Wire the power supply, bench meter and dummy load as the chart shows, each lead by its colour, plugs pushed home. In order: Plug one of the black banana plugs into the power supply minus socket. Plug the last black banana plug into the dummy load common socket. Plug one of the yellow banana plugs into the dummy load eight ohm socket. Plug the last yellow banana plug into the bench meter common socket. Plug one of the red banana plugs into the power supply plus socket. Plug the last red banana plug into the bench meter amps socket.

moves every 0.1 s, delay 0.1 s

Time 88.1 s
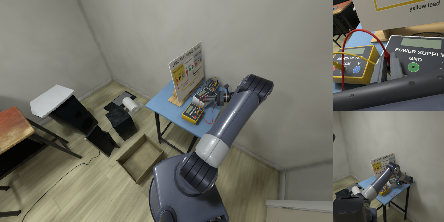C552 R570651395414542530533500594011e580570329

hold
R500498499500500500515
R500498499500500500510
hold
hold
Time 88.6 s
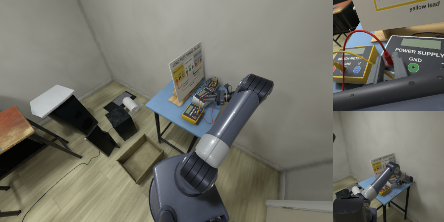C552 R570650395414542530533500594020e580570329

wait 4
R499500500
hold
hold
hold
R509489497500500499500
R519480495499499497500
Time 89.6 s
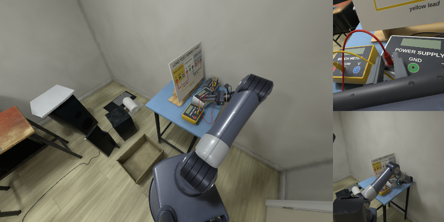C552 R571650395414542530533500594021e580570329

R520482495498496491500
R516490498496493487500
R514493500495491485500
R514495501496491484504
R513496502497491484500
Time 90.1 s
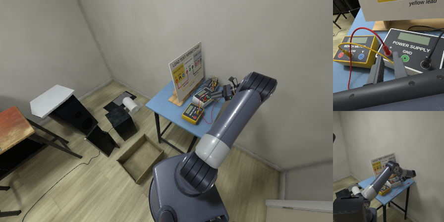C552 R581643394422560518523500597021e579567327

R514497502497491484500
R515499503498491484500
R516500504499491484500
R517501505499491484500
R517502506499491484500
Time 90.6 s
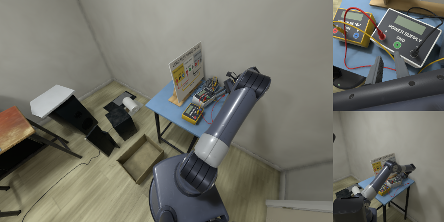C552 R590643396442582504506500600025e576567330

R517503507500491484500
R517504508501491484500
R518505508501490484500
R518506509502490485500
R518506510503490485500
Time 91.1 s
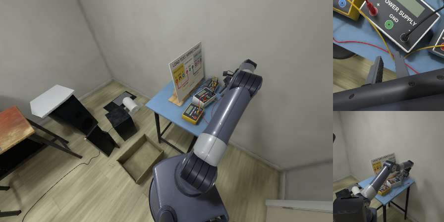C552 R600645400469595496488500599025e573569334

R518507510503490484500
R517508510503490485500
R517509511504490485500
R517509512505490485500
R516509512505490485500
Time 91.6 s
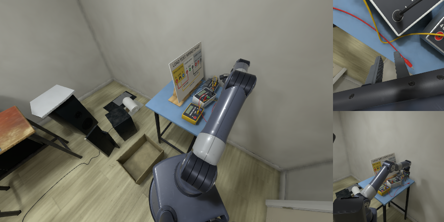C552 R609650407497600499468500595025e570571336

R515510513506490486500
R514511513507490486500
R513511512507490486500
R511510512507489487500
R510510511508489488500
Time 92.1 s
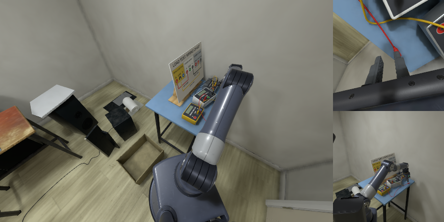C552 R618656414522597512450500587025e567570337

R509510511508489488500
R507509510508490489500
R506508508508491491500
R506508507506493493500
R505509507503496496500
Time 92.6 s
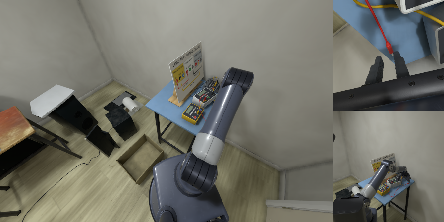C552 R622661420535588531434500576025e566568337

R503506504502498498500
R501501501
hold
hold
R498504499499500500500
R497509500
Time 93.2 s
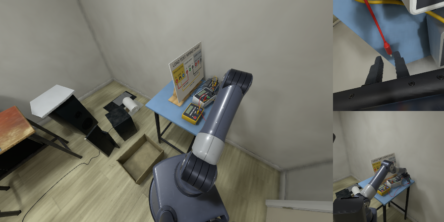C552 R623664422537586534432500574025e567570338

R498510500
R499508500
R500506499
R500504499
R500502499
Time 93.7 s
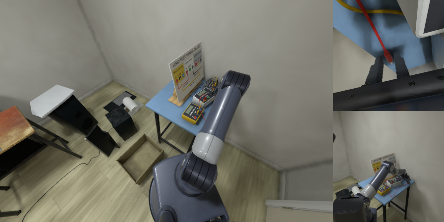C552 R622669422537587534432500574025e567573339

hold
R499500499500500500475
hold
R499500500
hold
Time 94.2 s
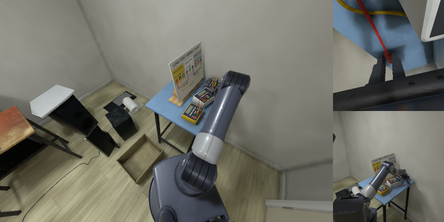C552 R623669422537587533432501574012e567573340

hold
hold
R496485499500500501500
R492470499499501502500
R487463497495505506500
R484467495491508510500
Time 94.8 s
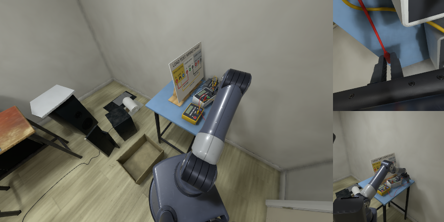C552 R621663422536587533433500574011e566569338

R482468493491510512500
R480470491491510513500
R479472488491510513500
R478473485492511513500
R477474482493511513500
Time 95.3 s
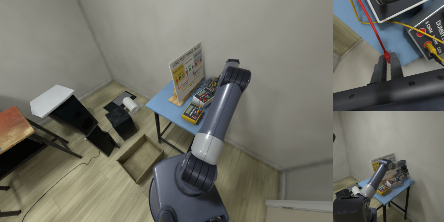C552 R612648419522596515445500584011e563567337

R476475479493510514500
R475477475493510515500
R475479473493511515500
R474480470494511515500
R473482469495511515500
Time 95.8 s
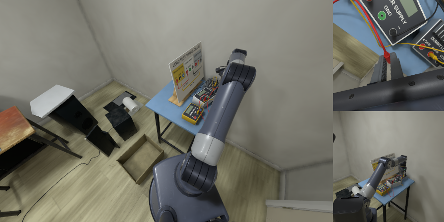C552 R598634406496600499465500594011e562561333

R473484467496511515500
R473486466496511515500
R473488465497511516500
R474492466498511516500
R473495466498511515500
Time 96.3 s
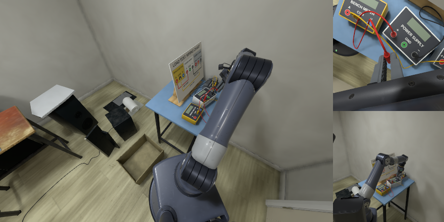C552 R583626389468595495485500599011e561549322

R473497466499512515500
R473500467500512516500
R474503469500511516500
R475506472500511515500
R475508475501511514500
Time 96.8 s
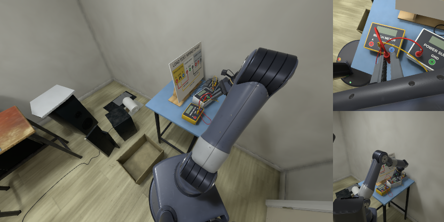C552 R569626372442582504506500600011e559539309

R476511478502511514500
R477515480503511514500
R478518483504511514500
R479520486504511514500
R481523490504510512500
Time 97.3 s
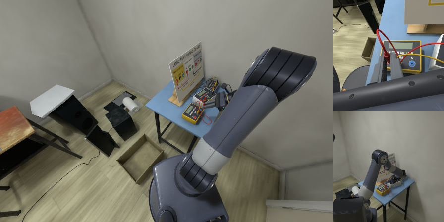C552 R555634360425563521527500596011e560537304

R483526493503508510500
R488525496502504505500
R492521498
R496511499500500500500
hold
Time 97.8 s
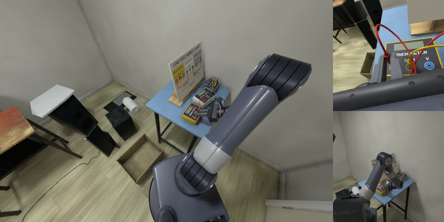C552 R548646357420550533538500592011e567543309

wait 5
R500499500
hold
R500500500
hold
hold
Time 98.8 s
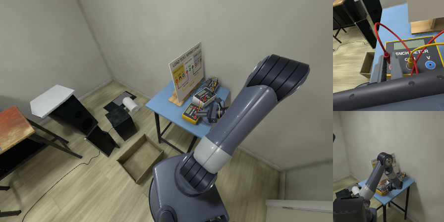C552 R547647357420550533538500592011e568543309

R500501500
R499503500
R499504500
R499504500
R500504500
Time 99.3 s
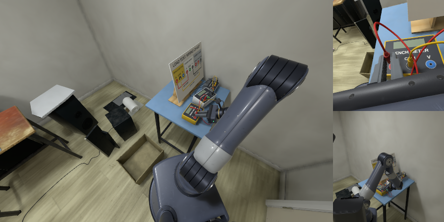C552 R547649357420550533538500592011e568544310

R500504500
R499504500
R499505500
R500505500
R500505500
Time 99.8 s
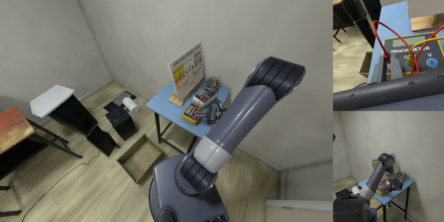C552 R547651357420550533538500593011e569546311

R500505500
R500506500
R500507500
R500506500
R499507500
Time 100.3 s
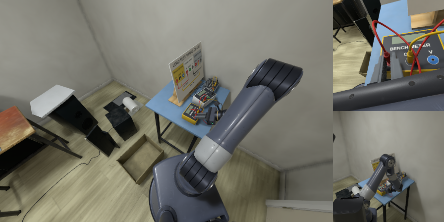C552 R547654357419549533538500593011e571548313

R499508500
R499507500
R499508500
R500500500
hold
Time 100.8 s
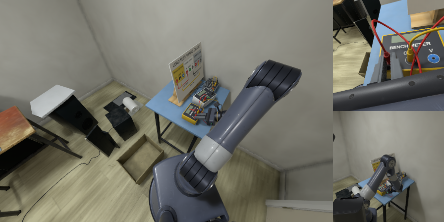C552 R547655358419548534538500592011e573549314

hold
R500500500500500500500
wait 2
R499499500
R499498500
hold
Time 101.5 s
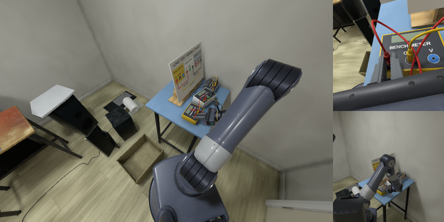C552 R547655357420549533538500593011e572549314

hold
hold
R500500500500500500500
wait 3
R500500499500500500514
R500500499500500500510
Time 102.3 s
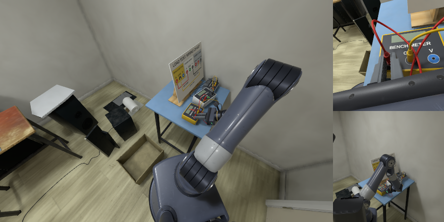C552 R547655357420550533538500593011e571548314

hold
R499499500
hold
hold
hold
R508492493
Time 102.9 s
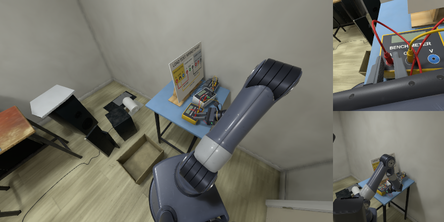C552 R547655357420550533538500593021e571548314

R516483485
R514478477499500497500
R508476472498500493540
R501476471496500489540
R497477472494500487540
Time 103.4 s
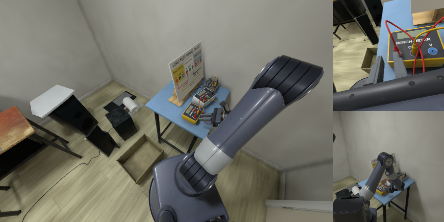C552 R553646348423555532538500592025e568540303

R494478474494500486536
R492479477494500486500
R493481481494499487500
R495483486495499489500
R496485492496500492500
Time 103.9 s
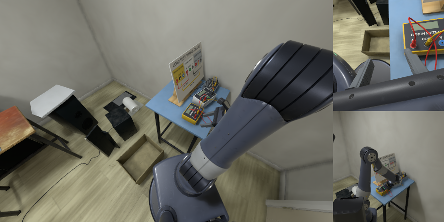C552 R550634335440576526539500592070e545527284

R497488496498500495500
R499493498499500497500
hold
hold
hold
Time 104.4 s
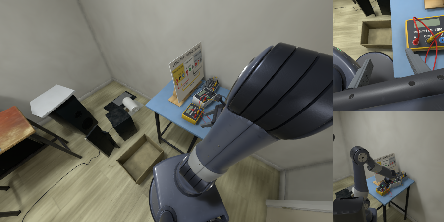C552 R549629332447582523539499592070e536524276

hold
hold
R501500501
hold
hold
hold
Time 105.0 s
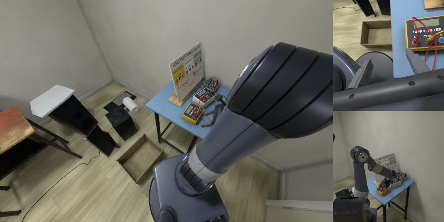C552 R549629333447582523539499592070e536524276

hold
hold
hold
hold
hold
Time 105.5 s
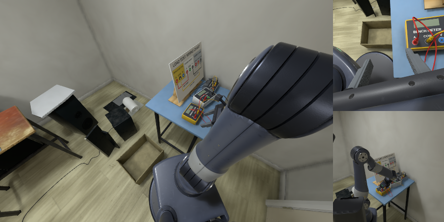C552 R549629333447582523539499592070e536525276

hold
hold
hold
hold
hold
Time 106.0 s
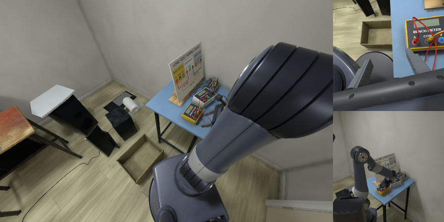C552 R549629333447582523539499592070e536525276

done
